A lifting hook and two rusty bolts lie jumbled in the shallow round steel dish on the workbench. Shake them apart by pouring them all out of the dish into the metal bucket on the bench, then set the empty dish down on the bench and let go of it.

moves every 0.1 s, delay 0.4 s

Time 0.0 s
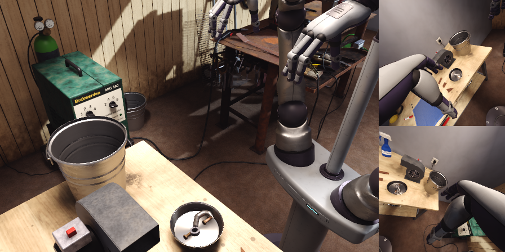C537 R536580469500600500406500467106t516488636i528615637m505616638r482616634 L571580412501600499594500534106t517512636i528385637m506384638r482384634

hold
R495505497t500506501i499494501m500494500r501494500
R487512492500498500500t500511501i499489501m500488500r501488500
R479521486500494500500t500511501i499487500m500488500r501488500
R473527482500489500500t500512500i499490500m500488500r501489500
R473528480500485501500t500511500i499490500m500488500r501489500
R476526480499482501500t500511500i499489500m500488500r501489500
R480524481499481501500t500511500i499490500m500488500r501489500
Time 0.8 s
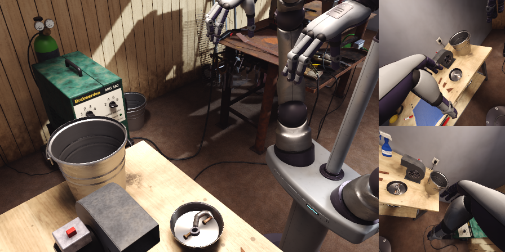C537 R532583467500600500406500465095t517496637i528606639m505608638r483607634 L571580412501600499594500534106t517512636i528385637m505384638r482384634

R481523482499480501500t500510500i499490500m500488500r501488500
R483523481500480501500t500509500i499489500m500488500r501488500
R483524481500480500500t500509500i499488500m500488500r501488500
R485524480499481501500t500509500i499488500m500495500r501493500
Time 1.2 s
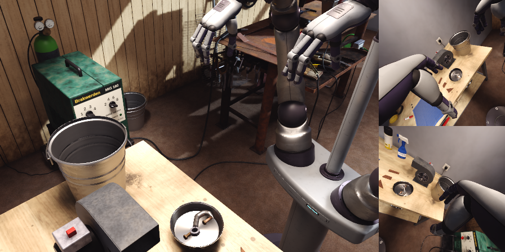C537 R521595459500600501417501444067t517509637i526593638m505593638r484594634 L571580412500600499594500534106t517512636i528385637m506384638r482384634

R486524481498482502500t500510500i499493500m500495500r501494500
R488524481496482502500t500503499i500496499m500497499r500496500
R489523483493483503500t501515496i499489497m500492498
R491523484490484505500t500502500i500499500m500498500
